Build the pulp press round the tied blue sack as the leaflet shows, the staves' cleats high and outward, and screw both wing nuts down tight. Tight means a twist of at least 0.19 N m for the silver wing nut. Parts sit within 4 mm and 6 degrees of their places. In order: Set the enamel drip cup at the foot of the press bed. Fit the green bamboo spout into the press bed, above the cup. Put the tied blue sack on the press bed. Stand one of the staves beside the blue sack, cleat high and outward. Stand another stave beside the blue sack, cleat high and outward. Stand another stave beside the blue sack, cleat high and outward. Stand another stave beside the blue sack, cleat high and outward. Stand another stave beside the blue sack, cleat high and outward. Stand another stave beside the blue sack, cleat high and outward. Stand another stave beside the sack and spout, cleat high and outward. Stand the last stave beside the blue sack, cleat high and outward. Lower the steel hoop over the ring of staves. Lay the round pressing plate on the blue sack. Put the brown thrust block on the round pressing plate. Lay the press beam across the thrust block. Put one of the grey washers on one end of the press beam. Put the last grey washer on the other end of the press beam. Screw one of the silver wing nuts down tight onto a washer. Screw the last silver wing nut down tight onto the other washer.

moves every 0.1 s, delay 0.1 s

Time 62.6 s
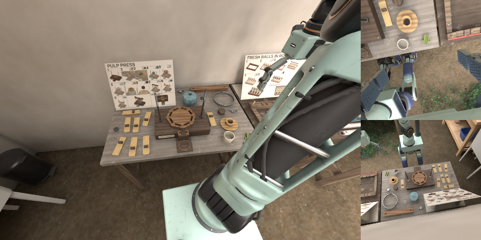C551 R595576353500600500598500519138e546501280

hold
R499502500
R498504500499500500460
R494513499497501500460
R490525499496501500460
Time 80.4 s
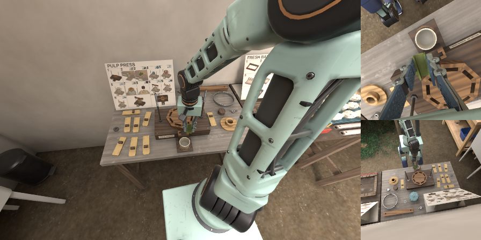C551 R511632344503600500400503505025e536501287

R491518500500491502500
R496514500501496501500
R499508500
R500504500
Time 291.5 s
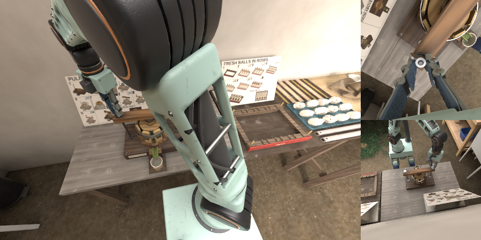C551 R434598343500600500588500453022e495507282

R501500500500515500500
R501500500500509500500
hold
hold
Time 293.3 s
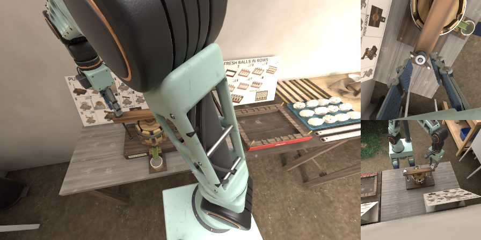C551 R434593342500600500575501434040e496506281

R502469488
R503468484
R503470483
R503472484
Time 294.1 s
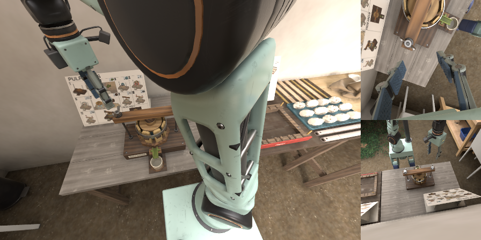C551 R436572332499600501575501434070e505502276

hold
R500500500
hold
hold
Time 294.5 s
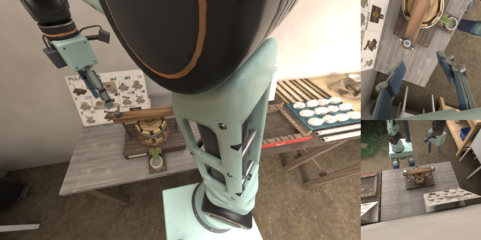C551 R437571332500600501575501434070e505502276

hold
hold
hold
hold
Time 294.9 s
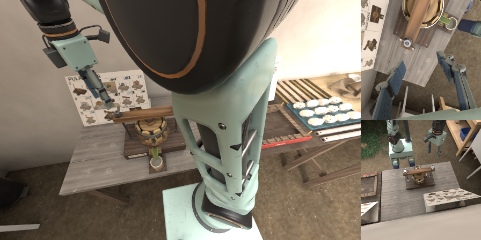C551 R437571332500600500575501434070e505502276

hold
hold
hold
hold
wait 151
done
